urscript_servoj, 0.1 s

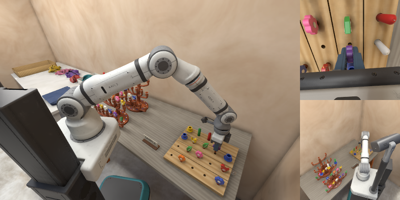R joints 80 63 76 0 41 -141, 171 -639 51, 0 -1 -100, 88 -48 0, 12. Torso joints 594. Base. Camera -350 -426 667, 82 20 -53, 19 -98 -8
servoj([1.3980, 1.0954, 1.3239, -0.0049, 0.7109, -2.4610])
rq_move(226)
set_torso([0.594])
set_base([0.000, 0.000, 0.0000])

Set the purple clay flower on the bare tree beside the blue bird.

servoj([1.3749, 1.0000, 1.3993, -0.0055, 0.7328, -2.4378])
rq_move(255)
set_base([0.000, 0.000, 0.0003])
